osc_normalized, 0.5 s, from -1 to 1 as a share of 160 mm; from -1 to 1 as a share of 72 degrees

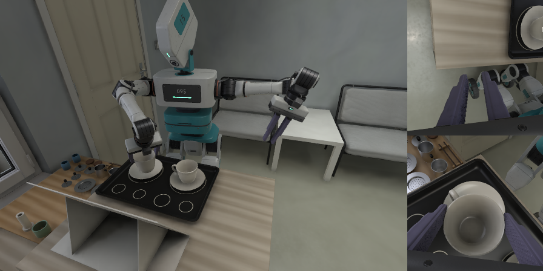R 461 -100 908, -47 -36 -81, -61 79 1, 95. L 401 427 1004, 0 -34 -94, 0 -94 34, 24. Base. Camera 1139 301 1438, -85 -16 -50, -17 98 -3

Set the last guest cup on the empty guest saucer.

[-0.091, -0.065, -0.055, -0.002, -0.001, -0.003, -0.33, 0.000, 0.000, 0.000, 0.000, 0.000, 0.000, 0.63, 0.000, 0.000, 0.000]
